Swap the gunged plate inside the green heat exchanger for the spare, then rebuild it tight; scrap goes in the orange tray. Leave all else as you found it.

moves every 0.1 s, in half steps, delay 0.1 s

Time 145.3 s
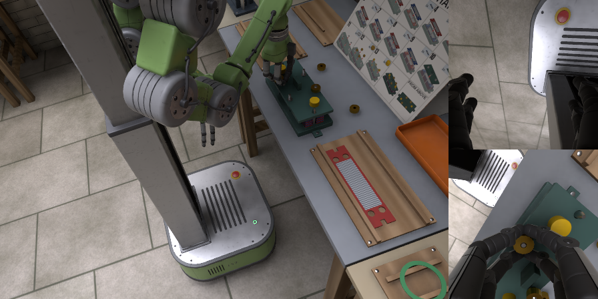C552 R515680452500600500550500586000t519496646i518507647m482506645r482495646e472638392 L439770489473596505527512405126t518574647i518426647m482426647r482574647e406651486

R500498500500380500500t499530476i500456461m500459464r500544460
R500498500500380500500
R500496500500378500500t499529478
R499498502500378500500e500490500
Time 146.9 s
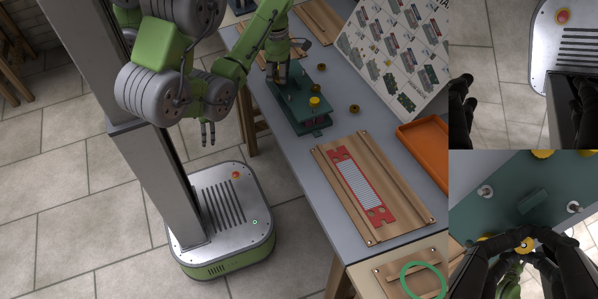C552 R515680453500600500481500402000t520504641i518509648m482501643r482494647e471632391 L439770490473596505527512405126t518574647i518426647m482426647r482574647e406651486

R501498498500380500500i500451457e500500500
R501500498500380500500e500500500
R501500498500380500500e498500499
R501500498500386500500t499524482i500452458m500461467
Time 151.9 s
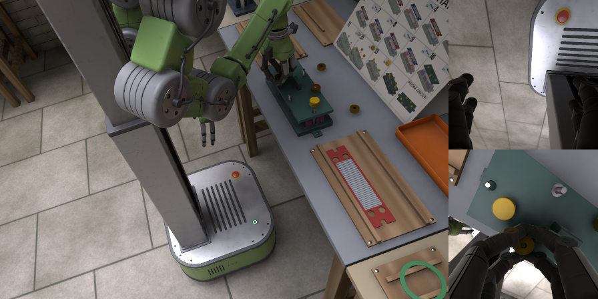C552 R515680452500600500584500445000t521501643i518506647m482504645r482497643e471632391 L439770489473596505527512405126t518574647i518426647m482426647r482574647e406651486

R500498500500470500500t497501497i500487491m500490493r500509495
Rt498487502i500506499m500509501r500490502
Rt498486503i500507500m500511502r500488503
Ri500507501m500512503r500487504
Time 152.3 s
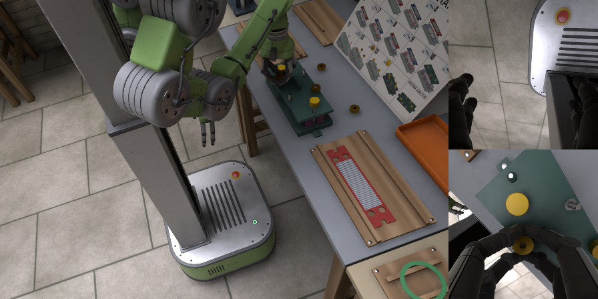C552 R515680452500600500594500466000t520493644i518509646m482506644r482495644e471631391 L439770489473596505527512405126t518574647i518426647m482426647r482574647e406651486

R500500500t499495502i500505501r500491503
Rm500502501r500497501
R500498500t500497500i500503500m500503500r500497500
R500490500t500492500i500508500m500508500r500493500
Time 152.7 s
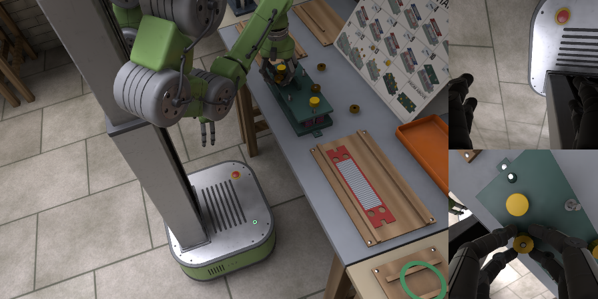C552 R515680453500600500594500466014t519485647i518515647m482515647r482484647e471631391 L439770489473596505527512405126t518574647i518426647m482426647r482574647e406651486

R498480499500504500500t500492500i500508500m500508500r500492500
R496482495500516500500
R493488492500532500500m500503500
R489496489500550500500
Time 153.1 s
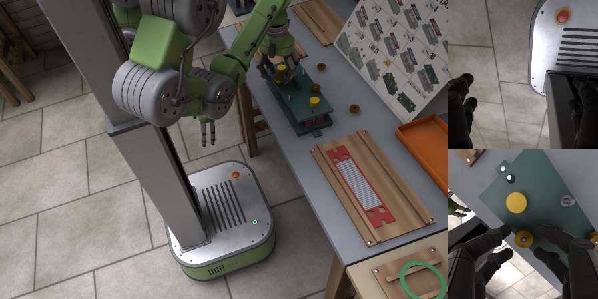C552 R515677452500600500591500459029t519477647i518522647m482523647r482477647e471630391 L439770489473596505527512405126t518574647i518426647m482426647r482574647e406651486

R485500486500560500500i500501500
R487504487500552500500
R492508491500534500500
R495514496500516500500
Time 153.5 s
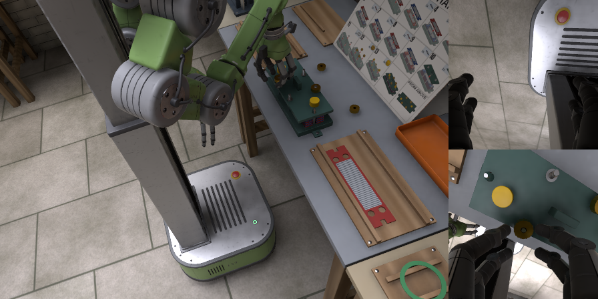C552 R512677450500600500570500428031t519477647i518523647m482523647r482476647e470632389 L439770489473596505527512405126t518574647i518426647m482426647r482574647e406651486

R498518499
R500512500
hold
R500500500
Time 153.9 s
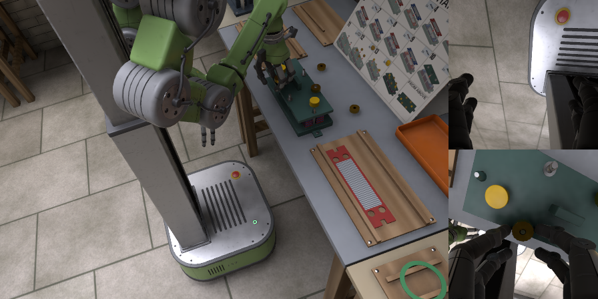C552 R512680450500600500567500425031t519477647i518524647m482523647r482476647e469634388 L439770489473596505527512405126t518574647i518426647m482426647r482574647e406651486

hold
Rt500503500i500497500m500497500r500504500
Rt500506500i500495500m500495500r500506500
Ri500495500m500495500r500506500
Rt500506500i500495500m500495500r500506500
Rt500500499i500499500m500495500r500506500
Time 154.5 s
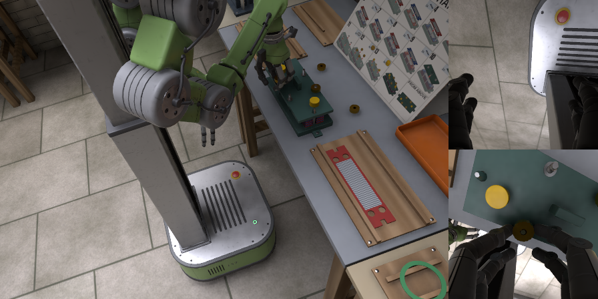C552 R512680450500600500567500426023t519481647i518520647m482519647r482482647e469634388 L439770489473596505527512405126t518574647i518426647m482426647r482574647e406651486

Rt500500499m500495500r500506499
Rm500495500r500506499
Rm500494500r500506500
Rm500494500r500505500
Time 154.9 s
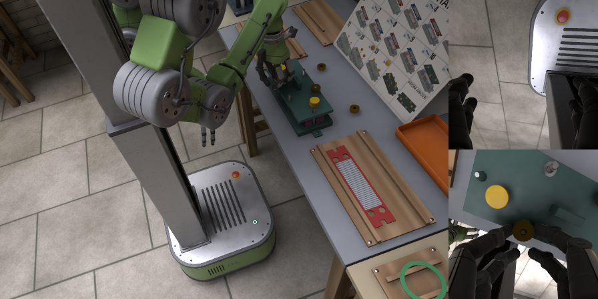C552 R512680450500600500567500426024t519480647i518521647m482513647r482489646e469634388 L439770489473596505527512405126t518574647i518426647m482426647r482574647e406651486

Rm500494500r500505500
Rm500494500r500505500
Rt500505498i500491497m500493497r500506497
Rt500515494i500477490m500480489r500520489
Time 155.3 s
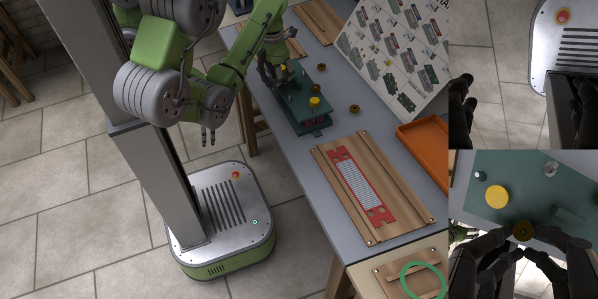C552 R512680450500600500567500426023t519481646i518520647m482507647r482494647e469634388 L439770489473596505527512405126t518574647i518426647m482426647r482574647e406651486

Rt500524489i500465482m500469479r500531479
Rt500527487i500463479m500467476r500534476
R500498500500502500500
R501496498
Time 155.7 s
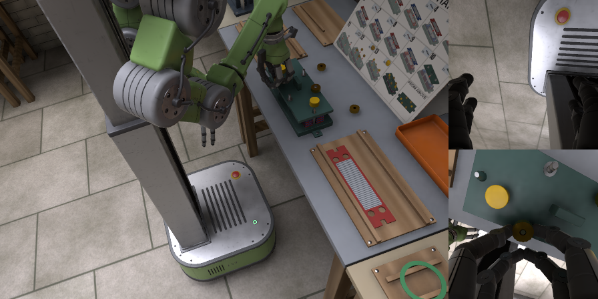C552 R512680450500600500567500425019t519482646i518518646m482505645r482495645e469634388 L439770489473596505527512405126t518574647i518426647m482426647r482574647e406651486

R501496498
R500496500
R500496500
R500496500
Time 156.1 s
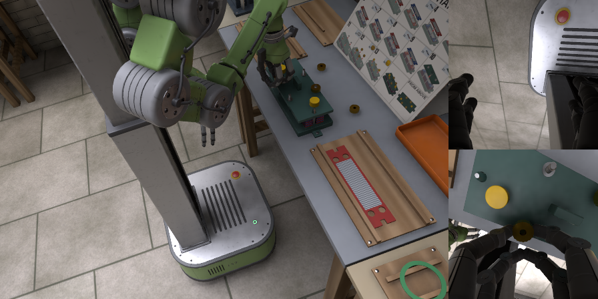C552 R512679450500600500566500425019t519482646i518518646m482505645r482495645e469634388 L439770489473596505527512405126t518574647i518426647m482426647r482574647e406651486

hold
R500498500
hold
hold
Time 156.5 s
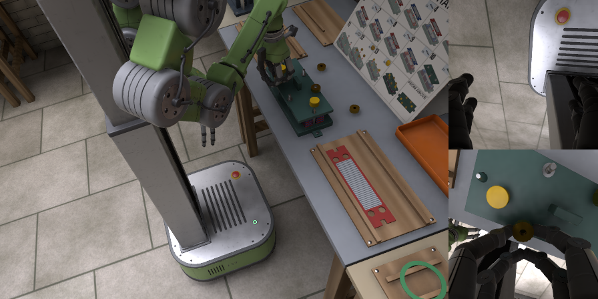C552 R512678450500600500566500425019t519482646i518518646m482505645r482495645e469634388 L439770489473596505527512405126t518574647i518426647m482426647r482574647e406651486

R500484497
R501470498
R506464502500508500500
R515468507500520500500
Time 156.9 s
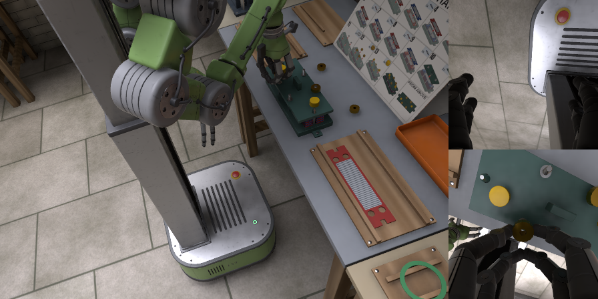C552 R512675450500600500566500425019t519482646i518518646m482505645r482495645e469632388 L439770489473596505527512405126t518574647i518426647m482426647r482574647e406651486

R535480514500544500500e523504533 Le500498500
R554494522500568500500
R571500529500590500500
R580500534500602500500e553500556
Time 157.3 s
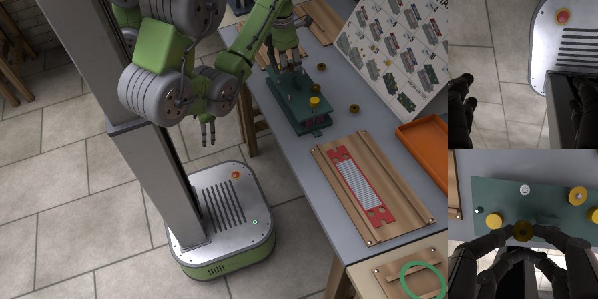C552 R522671454500600500525500403019t519482646i518518646m482505645r482495645e476633397 L439770489473596505527512405126t518574647i518426647m482426647r482574647e406651486

R584498535500608500500e554486554
R583498534501608498500e555486550
R583498534502610497500e556492548
R581500532501608496500e559500548 Le496500499
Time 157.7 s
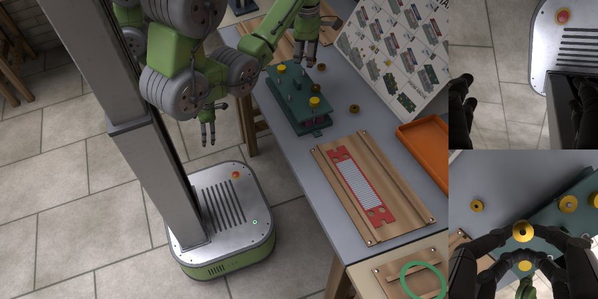C552 R540671461499600500449499414019t519482646i518518646m482505645r482495645e489630409 L439770490473596505527512405126t518574647i518426647m482426647r482574647e407650486

R578506533500604497500e560508546 Le498498499
R571516529501592498500e555514540 Le501496498
R553536520502568497500
R531552512502544497500
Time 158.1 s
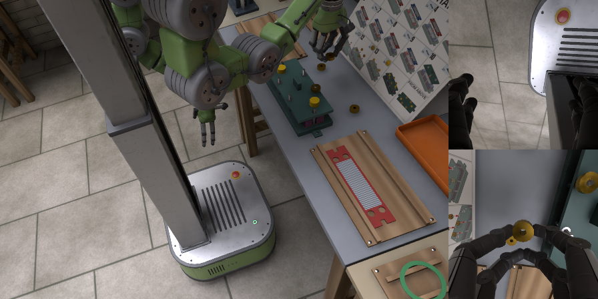C552 R554674467499600499409499458019t519482646i518518646m482505645r482495645e498631416 L439770490473596505527512405126t518574647i518426647m482426647r482574647e407650486

R512566504501522498500
R502568501
R497570498
R496566499
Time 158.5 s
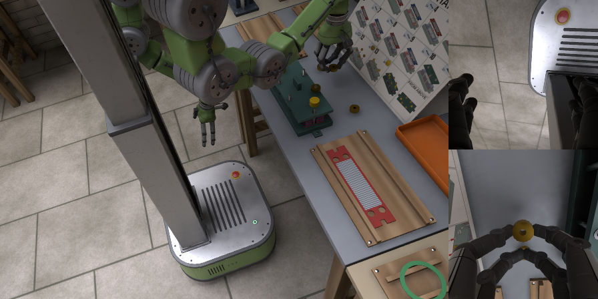C552 R557687468499600499404499472019t519482646i518518646m482505645r482495645e501637418 L439770490473596505527512405126t518574647i518426647m482426647r482574647e407650486

R496554499
R498534499
R498516499
hold
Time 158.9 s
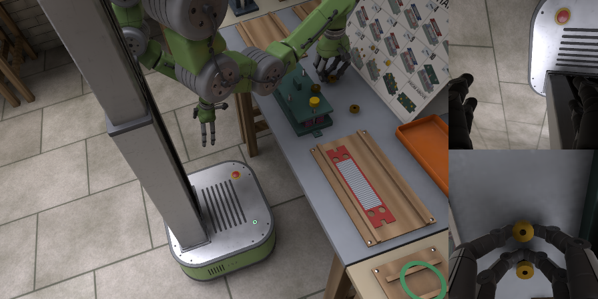C552 R557697468499600500404499472019t519482646i518518646m482505645r482495645e500642417 L439770490473596505527512405126t518574647i518426647m482426647r482574647e407650486

R497500498
Rt500527486i500464481
hold
hold
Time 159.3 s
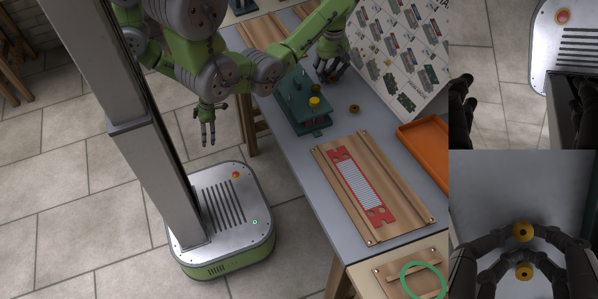C552 R556698468499600500404499472019t519483646i518518646m482505645r482495645e500642417 L439770490473596505527512405126t518574647i518426647m482426647r482574647e407650486

Rt500514494i500480492m500482490r500518490
Rt500499500i500499500m500499500r500501500
Rt500499500i500501500m500501500r500499500
Rt500498500m500501500r500499500
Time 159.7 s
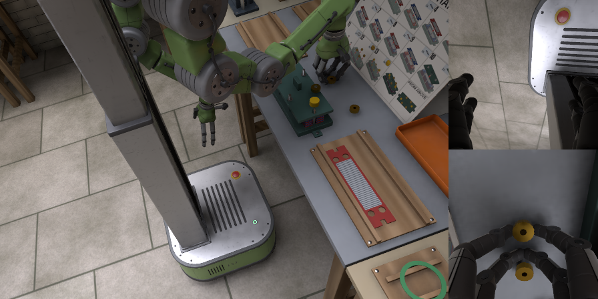C552 R557698468499600500404499472022t519481646i518519647m482506646r482494646e500642417 L439770490473596505527512405126t518574647i518426647m482426647r482574647e407650486

Ri500501499m500501499r500499499
Rt500498500i500502500m500502500r500498500
Rt500493500i500507500m500511500r500489500
Rm500514501r500485501
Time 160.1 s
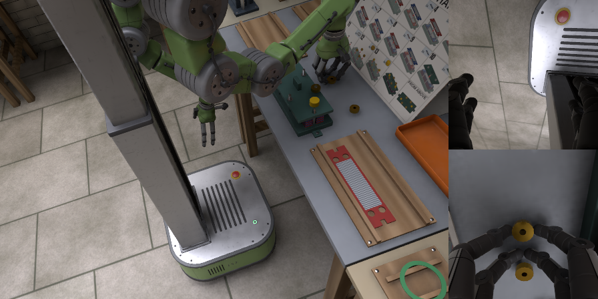C552 R557698468499600500404499472029t519477646i518522646m482510646r482490646e500642417 L439770490473596505527512405126t518574647i518426647m482426647r482574647e407650486

Rt500496500i500503500m500513500
Rt500501500i500499500m500508500r500492500
R498492499t500503500i500497500r500496500
R498478499i500498500
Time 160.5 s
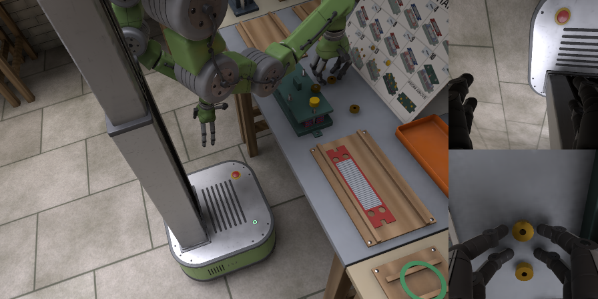C552 R556697468499600500404499472035t519474646i518525646m482523646r482478646e500642417 L439770490473596505527512405126t518574647i518426647m482426647r482574647e407650486

R498454499t500500501i500501500m500502500r500497500
R500428500i500501500
R498414499500502500500t500499500
R498408496500506500500
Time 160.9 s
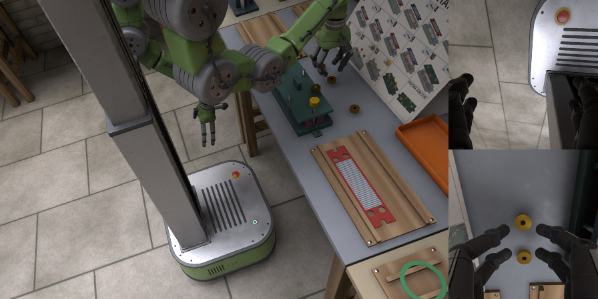C552 R557684468500600500404500472034t519475647i518525647m482525646r482475646e500638417 L439770490473596505527512405126t518574647i518426647m482426647r482574647e407650486

R494420488500520500500
R490442477499544502500
R484468462499570502500e484476478 Le499500502
R481486450499590502500e474482468
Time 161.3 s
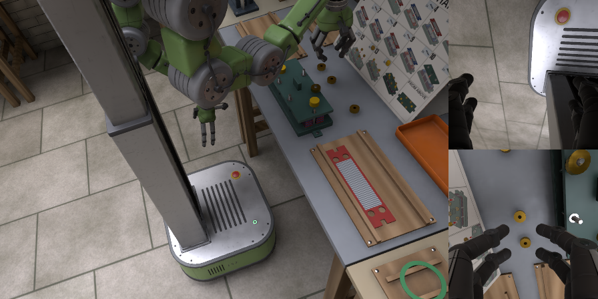C552 R555672465500600501400500493034t519475646i518525647m482525646r482475646e500633417 L439770490473596505527512405126t518574647i518426647m482426647r482574647e407650486

R478496443499602502500e467488462 Le504498501
R477500442500608500500e467494462 Le502500501
R477502442499610502500e464496462 Le499504502
R477500442499608502500e465496463 Le497504500
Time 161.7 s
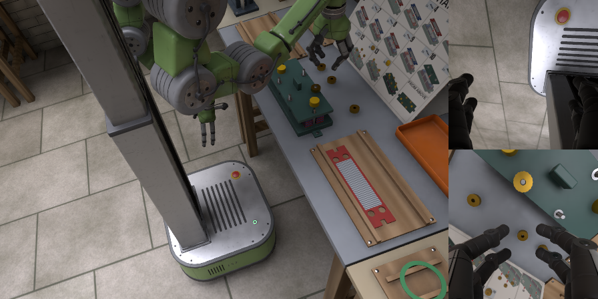C552 R550671452500600501429500570034t519475646i518525647m482525646r482475646e491631407 L439770489473596505527512405126t518574647i518426647m482426647r482574647e407650486

R477500444499606502500e467500467
R478500447499604502500e466504469
R483502454498588499500e471504475
R486508466497564500500e479506481
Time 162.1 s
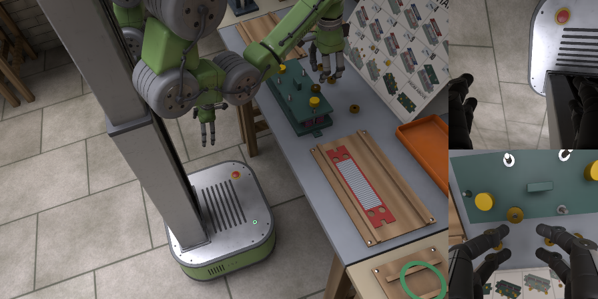C552 R546671442500600501486499599034t519475646i518525647m482525646r482475646e486631401 L439770489473596505527512405126t518574647i518426647m482426647r482574647e407650486

R492520478499540502500e486512489
R496540492
R498548499500504500500
R500538500
